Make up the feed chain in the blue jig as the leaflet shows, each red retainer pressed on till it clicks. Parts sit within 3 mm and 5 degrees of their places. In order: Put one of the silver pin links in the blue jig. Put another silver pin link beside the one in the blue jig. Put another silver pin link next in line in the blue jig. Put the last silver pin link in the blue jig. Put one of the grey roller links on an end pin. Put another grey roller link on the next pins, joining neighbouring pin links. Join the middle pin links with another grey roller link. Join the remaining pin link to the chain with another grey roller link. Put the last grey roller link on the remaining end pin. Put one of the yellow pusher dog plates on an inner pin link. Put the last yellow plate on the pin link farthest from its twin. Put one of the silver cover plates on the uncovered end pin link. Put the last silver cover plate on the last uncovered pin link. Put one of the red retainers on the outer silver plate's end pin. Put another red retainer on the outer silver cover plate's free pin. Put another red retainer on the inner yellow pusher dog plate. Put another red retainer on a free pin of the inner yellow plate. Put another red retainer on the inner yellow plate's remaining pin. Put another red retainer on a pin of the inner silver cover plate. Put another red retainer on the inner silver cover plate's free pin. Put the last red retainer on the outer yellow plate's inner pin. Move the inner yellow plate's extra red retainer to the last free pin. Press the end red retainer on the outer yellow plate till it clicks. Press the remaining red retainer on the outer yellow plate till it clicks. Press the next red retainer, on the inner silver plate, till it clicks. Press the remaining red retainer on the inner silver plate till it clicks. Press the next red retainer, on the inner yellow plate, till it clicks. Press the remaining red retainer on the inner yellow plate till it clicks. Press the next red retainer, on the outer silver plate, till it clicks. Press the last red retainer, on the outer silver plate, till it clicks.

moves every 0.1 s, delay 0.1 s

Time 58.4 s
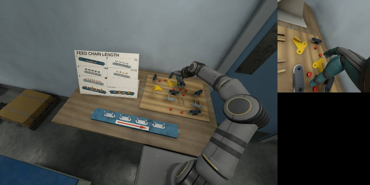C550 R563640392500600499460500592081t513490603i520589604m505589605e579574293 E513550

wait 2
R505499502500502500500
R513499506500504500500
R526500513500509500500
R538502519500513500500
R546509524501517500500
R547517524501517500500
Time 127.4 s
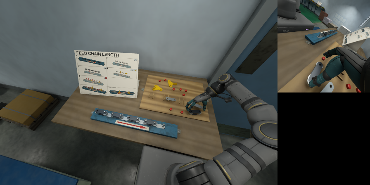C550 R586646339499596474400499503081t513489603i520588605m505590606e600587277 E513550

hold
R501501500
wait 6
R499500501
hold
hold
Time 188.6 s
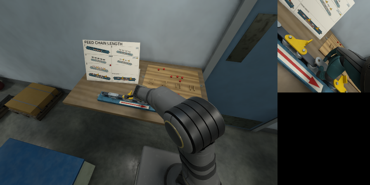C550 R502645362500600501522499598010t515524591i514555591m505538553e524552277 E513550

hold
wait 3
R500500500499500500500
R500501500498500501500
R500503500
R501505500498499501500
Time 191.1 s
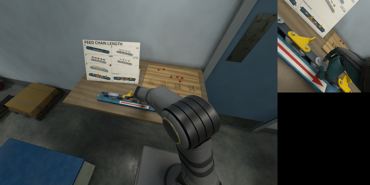C550 R502648361498600497521503598010t515524591i515555591m505538553e523553279 E513550

R501501500t500500499i500500499m500500501
Rt500499500i500501500
Rt500498500i500502500
Rt500497501i500503500
Rt500497500i500504500
Rt499495500i499505500m500499503
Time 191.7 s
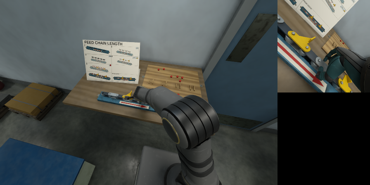C550 R502649361498600497521503598013t515522591i515557591m505538553e523553279 E513550

Rm500499506
Rm500499506
R501496500m500500505
R501491500m500500503
R501483500m500500502
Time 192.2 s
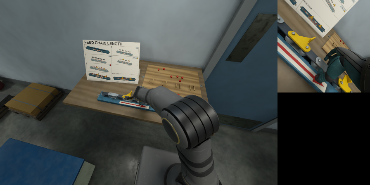C550 R502649361498600497521503598019t514517591i514561591m505537560e523553279 E513550

R501473500
R501470500
R501473500m500500501
R501481500
hold
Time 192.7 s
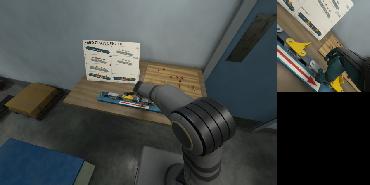C550 R502638361498600497521503598020t514517591i514562591m505537562e528550275 E513550

hold
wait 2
Ri500501502
Rt501496506i499507508
Rt501486512i499517513
Rt501477512i499521510
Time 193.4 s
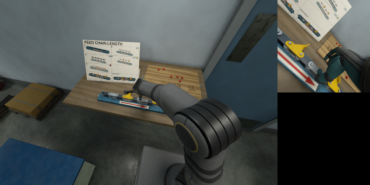C550 R502637361498600497521503598029t515512597i513570600m505537563e528549274 E513550

Rt499478506i500516504
hold
Ri501505499
hold
Rt499499500
Rt499499500i500501500
hold
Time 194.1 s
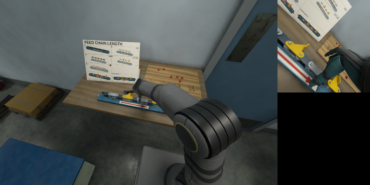C550 R502637361498600497521503598060t513490603i513589603m505537563e528549274 E513550

B508500500
B522500500
B538499500
B549499500
R502500502 B555499500
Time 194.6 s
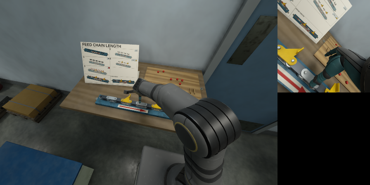C550 R504638362499600497520503598061t512489603i513589604m505537563e530551274 E513550

B555499500
B549499500
B537499500
B520499500
hold
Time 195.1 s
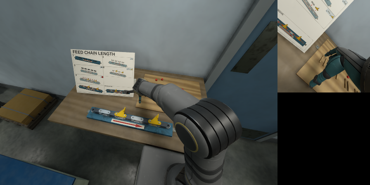C550 R504639358498600497520503598061t512489603i513589604m505537563e531552269 E513550

hold
hold
hold
hold
hold
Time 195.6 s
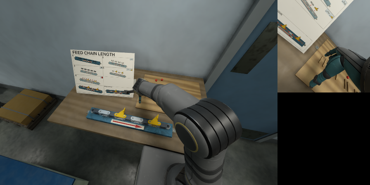C550 R505638357498600497521503598061t512489603i513589604m505537563e531551270 E513550

R505499502500502500500t500503501i499491502
R511500505500505500500t500508501i499486502
R522500510500509500500t500512501i500484501
R533500515500514500500t500512500i500488500
R545499520501519500500t500511500i500489500
R553499524501523500500t500511500i500488500
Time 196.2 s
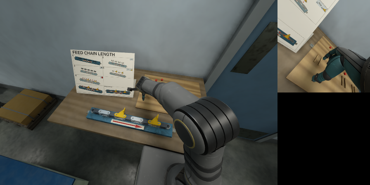C550 R511639361498600497531503595038t513503605i512571605m505537563e531552272 E513550

R558500527501526499500t500513500i500493500
R560500528500527499500t500511500i500494500
R560500528500527499500t500499500i500498500
R561499527501526499500t500501500i501492499m500500499
R560499527501526499500t500501500i500498500m500499500
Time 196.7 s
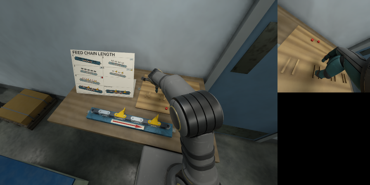C550 R536638372498600498564502576022t513514605i513561606m505537563e531555280 E513550

R560501527501527499500t500505500m501500500
R560506528501527499500i500499500m500500501
R559513527501526499500t500503500i500501500
R554522524500523499500
R546529521500520499500
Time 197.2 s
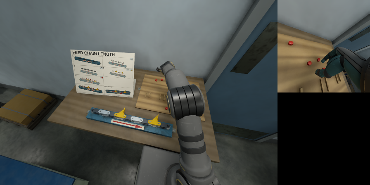C550 R561640383499600500589501546017t513518605i513558605m505536563e533564294 E513550

R534528515500515499500
R523522510501510499500
R513512505
hold
hold
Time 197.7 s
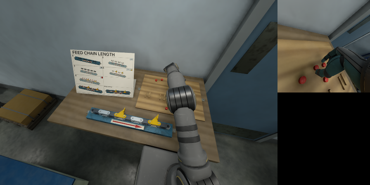C550 R573650388500600500595500530017t513519605i513559605m505537563e536577305 E513550

hold
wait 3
R500502499500501500500
R499505499
R498510498
R498512498
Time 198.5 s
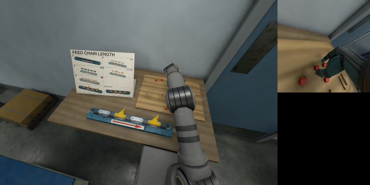C550 R573651388500600500596500529017t513519605i513559605m505537563e536577305 E513550

R499512498
R500509499t500503500i500497500
R501506500t500506500i500495500
R501504500i500495500
Rt500505500i500495500
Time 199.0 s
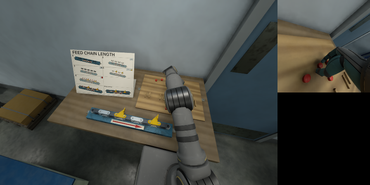C550 R572655388500600500596500529011t513522605i513556606m505537563e535579306 E513550

Rt500505500i500494500
Rt500505500i500494500
Rt500505500i501494500
Rt500504498i501495498m500500499
Rt500508497i501492497m500500497
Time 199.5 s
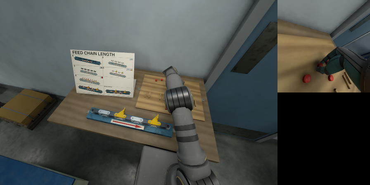C550 R572655388500600500596500529005t513526605i513551606m505537563e535579306 E513550

Rt500509497i501491497
Rt501510497m500500497
Rm500500497
hold
R498497499
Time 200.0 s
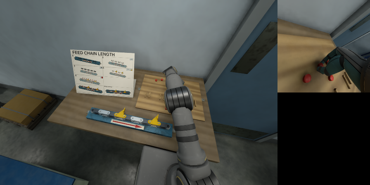C550 R572655388500600500596500529004t513527604i513550606m505537559e535579306 E513550

R493491497500499501500m500500497
R483482493500497501500
R470471487500495500500
R457467482500492500500i502491497m500500498
R446470477500490500500
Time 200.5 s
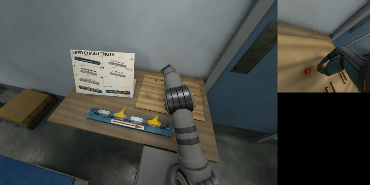C550 R565649385500600500595500533004t513528604i513551606m505537555e533575303 E513550

R440478475500489500500
R437488474499489500500i501491497m500501498
R436495473499489500500
R437499473499489500500
R436500473500489500500
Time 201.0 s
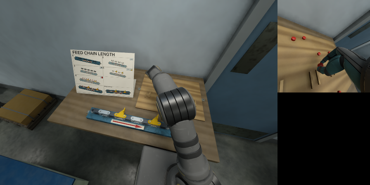C550 R537642374500600500587500549004t513527604i513550606m505538553e524562287 E513550

R436500474500489501500
R436499474499489501500
R436500473499489500500
R437499473499489500500
R436500473500489500500
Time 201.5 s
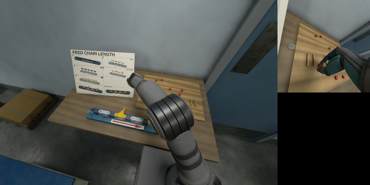C550 R510642363500600500578500562004t513527604i513550606m505538553e518560279 E513550

R437500474500489500500
R437500474500489500500
R437500474500489500500
R436499473500489501500
R437499473499489501500
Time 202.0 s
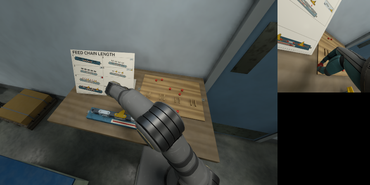C550 R484643353500600501568499573004t513527604i513550606m505538553e512562275 E513550

R436500473499488500500
R437500474500488500500
R437500474500489500500
R440499475500489501500
R445499477500490501500
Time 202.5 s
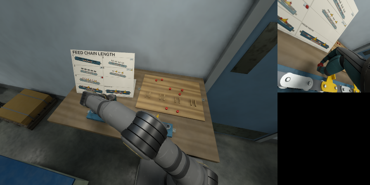C550 R455643340501600500554500584004t513527604i513550606m505538553e502569272 E513550

R456500481500492501500
R469500487500495500500
R481500492500497500500
hold
R498499499500499501500t502508498
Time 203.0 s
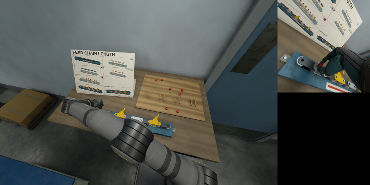C550 R442643335501600500547500588004t513527604i513550606m505538553e497574271 E513550

hold
hold
hold
hold
hold
hold
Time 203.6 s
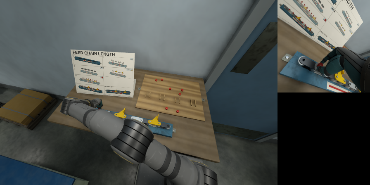C550 R441643335500600500546500589004t514527604i513550606m505538553e496574271 E513550

hold
R501499501
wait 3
R501500501
R502501501
R502503502
R503504502
R503505502
R502505501t499509498
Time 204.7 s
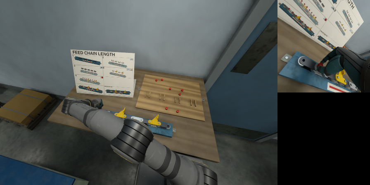C550 R441644335500600500547500589004t514527604i513550606m505538553e496574271 E513550

R502505501
hold
R501502500
hold
hold
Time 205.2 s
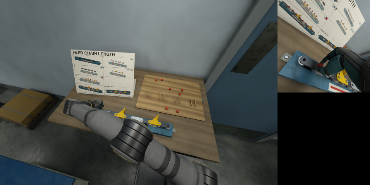C550 R442646335500600500547500589004t513527605i513550606m505538553e496575271 E513550

hold
R501500500
R501501500
hold
Rt501507498i500493498
Rt500502499i500498499
R502499501t500499500i500501500
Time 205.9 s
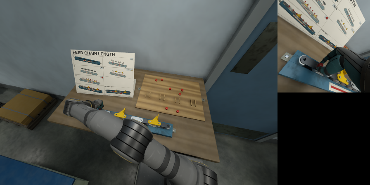C550 R442646335500600500546500589005t513527605i513550606m505538553e496575271 E513550

Rt500499500i500501500
Rt500498500i500502500
R501499500t500498500i500502500
Rt500495500i500506500m500500501
Rm500501503
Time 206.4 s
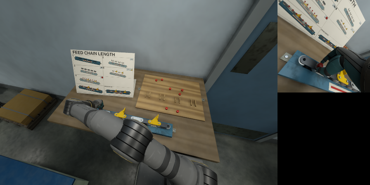C550 R442646335500600500547500589009t512524605i513553606m505538553e496575271 E513550

Rt500497500m500500504
Rm500500505
R501496501m500499503
R501491501t500501500m500498504
R505485502t500499500i499501500m500499504
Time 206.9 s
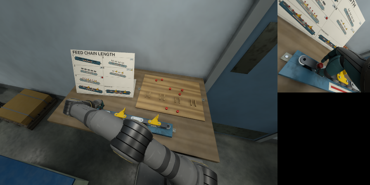C550 R442646335500600500546500589015t512520605i513558606m505538558e496575271 E513550

R512481505500498500500m500499503
R524483511500497500500i500501500m500500502
R537488517500495500500
R549494523500494500500
R558498528500492500500
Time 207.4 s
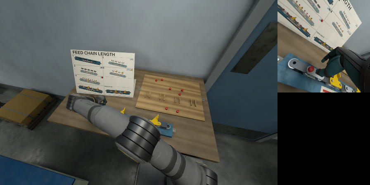C550 R448640338500600500544500590015t512520605i513559606m505536562e501569271 E513550

R563499531500491500500
R564500534500491500500
R564499535500491500500
R563499537500492500500
R561499539500492500500
